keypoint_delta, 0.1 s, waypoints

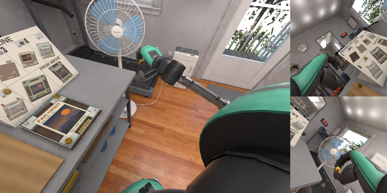R 1 290 488, -25 74 62, -38 -67 64, 14, tips 15 32 124, 23 59 124, 6 62 125, -10 43 56, -22 42 51. L -529 287 135, -47 74 48, 44 67 -60, 34, tips 15 -23 125, 24 -71 125, 7 -72 125, -10 -40 66, -22 -39 60. Base. Head -34 41. Camera 1301, 5 73 68, 100 -7 0

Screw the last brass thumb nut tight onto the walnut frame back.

R499500500496490509506509491t500511497i499496498m500494497r500499501l501499501 L499500500503504497499498503t500500500i500500500l500500500 B500501494 E504500
